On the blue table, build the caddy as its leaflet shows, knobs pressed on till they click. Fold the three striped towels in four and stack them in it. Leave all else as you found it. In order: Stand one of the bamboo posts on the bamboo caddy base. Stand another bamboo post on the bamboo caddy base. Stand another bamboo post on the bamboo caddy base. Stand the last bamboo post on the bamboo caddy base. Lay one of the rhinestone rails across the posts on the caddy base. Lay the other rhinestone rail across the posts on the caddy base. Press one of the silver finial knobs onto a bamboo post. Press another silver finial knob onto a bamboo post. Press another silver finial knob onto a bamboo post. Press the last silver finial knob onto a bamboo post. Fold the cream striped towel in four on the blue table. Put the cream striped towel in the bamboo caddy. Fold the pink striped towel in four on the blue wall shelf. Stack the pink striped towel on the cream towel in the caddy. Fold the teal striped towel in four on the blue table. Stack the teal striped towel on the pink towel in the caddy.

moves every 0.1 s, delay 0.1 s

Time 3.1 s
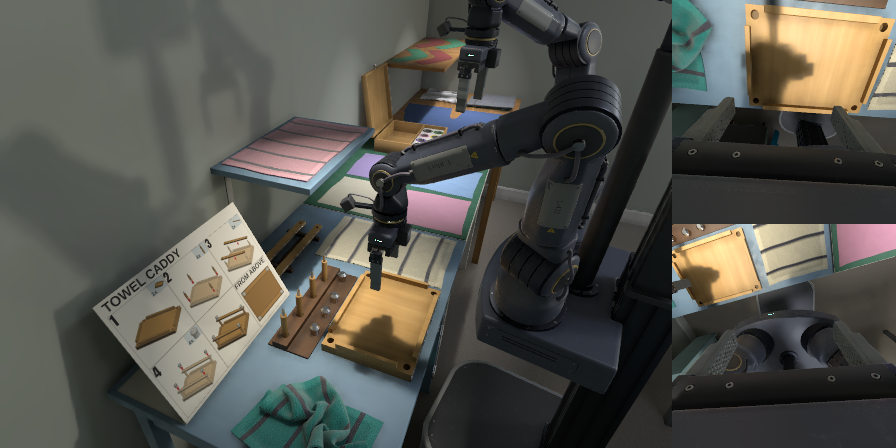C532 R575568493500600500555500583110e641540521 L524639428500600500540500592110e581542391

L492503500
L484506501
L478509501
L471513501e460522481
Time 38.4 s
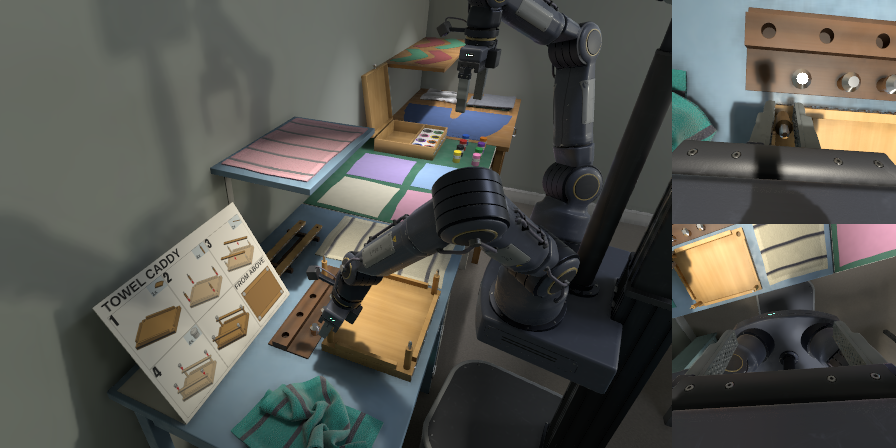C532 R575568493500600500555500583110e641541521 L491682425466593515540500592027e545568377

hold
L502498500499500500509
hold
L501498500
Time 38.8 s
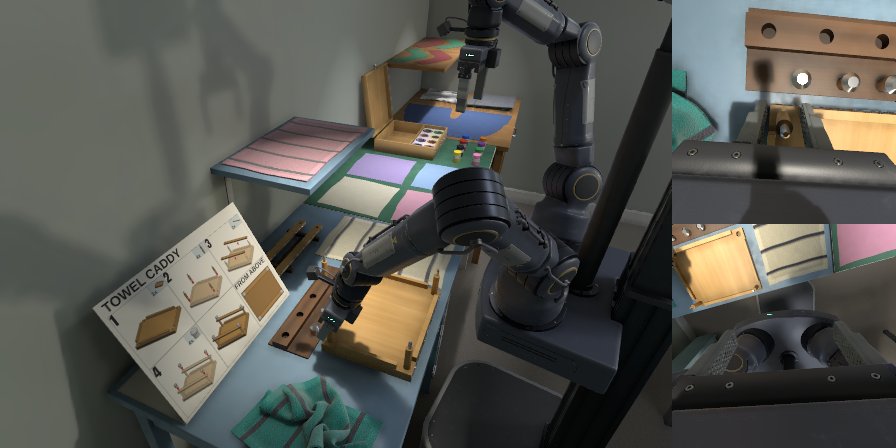C532 R575568493500600500555500583110e641540521 L491681425466593515540500592040e545568377

L502493500
L503486499
L504477499
L504471499
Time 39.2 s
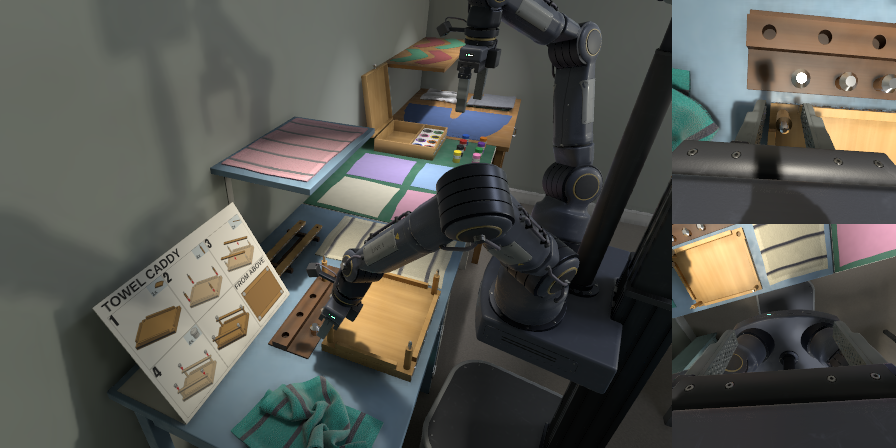C532 R575568493500600500555500583110e641540521 L492679424466593515540500592040e547566377

L504473499
L504480499e514491496
L503490500
hold
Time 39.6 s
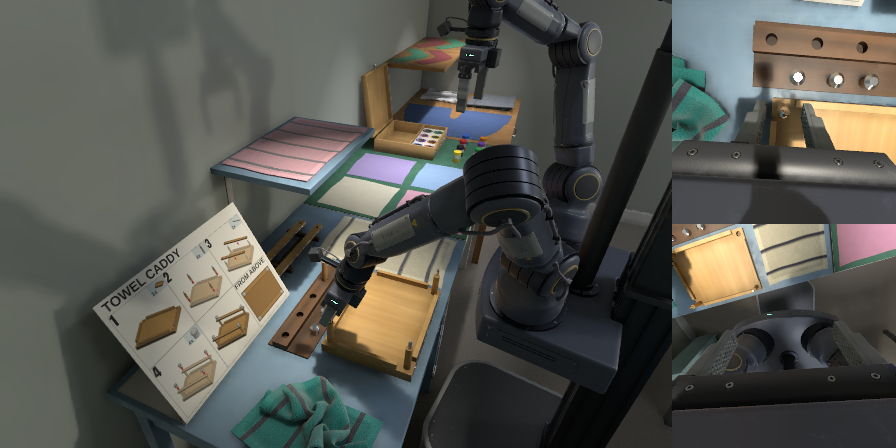C532 R575568493500600500555500583110e641540521 L493668424466593515540500592040e555560376

L501499501
hold
L501498501
L502495508
L504491516
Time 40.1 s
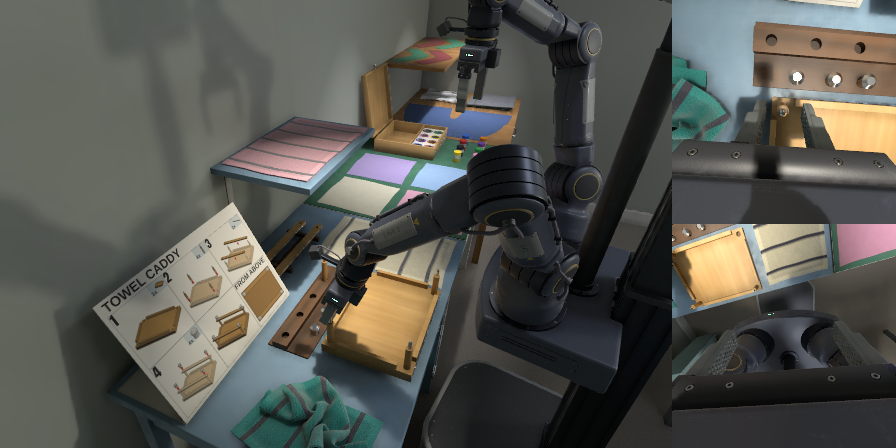C532 R575568493500600500555500583110e641540521 L493667424466593515540500592040e555560376

L505491524
L506493529
L505496534
L505499538
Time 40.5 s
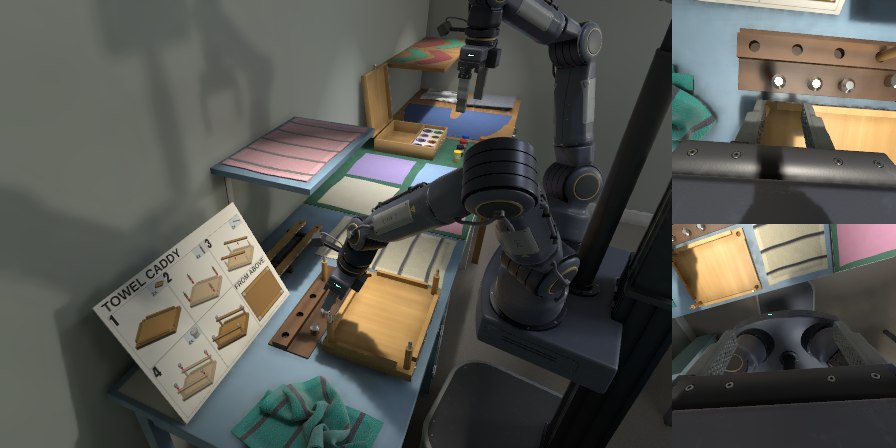C532 R575568493500600500555500583110e641540521 L494664433466593515540500592040e553559380

L504500542e477510516
L504500544e476512518
L503501545e475513522
L502501546e476514525
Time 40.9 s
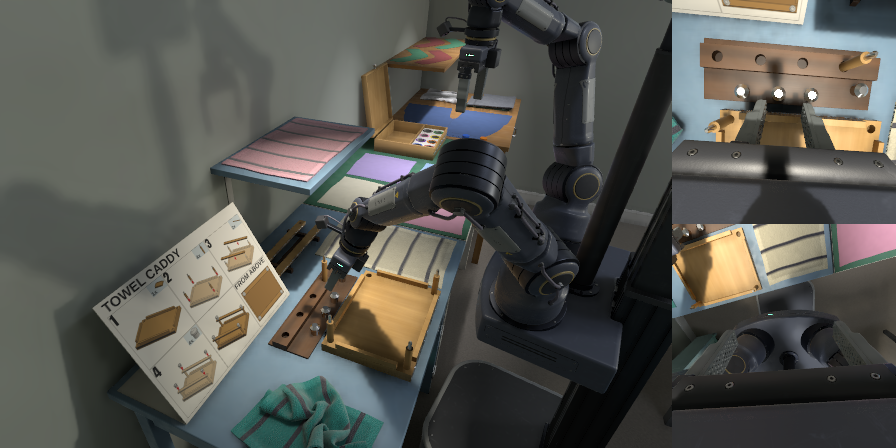C532 R575568493500600500555500583110e641540521 L496665451466593515540500592040e544562387

L500501543
L498502538
L496503530
L494505524
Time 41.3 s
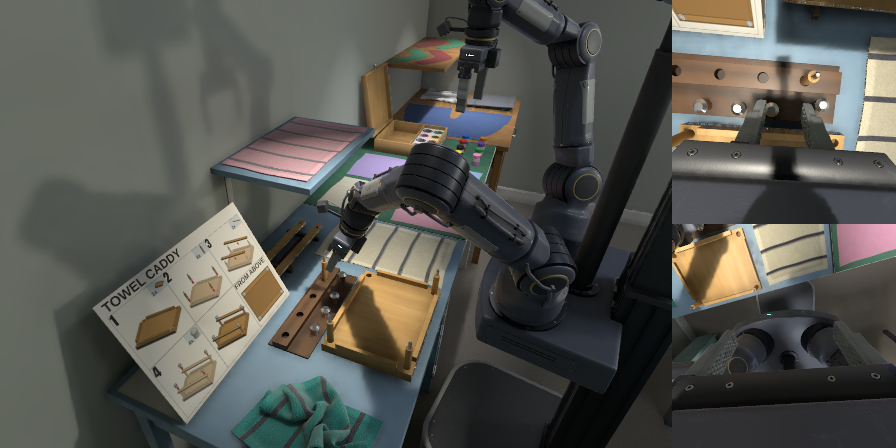C532 R575568493500600500555500583110e641541521 L495666469466593515540500592040e535568398

L492511520
L491518516
L491521512
L492520508
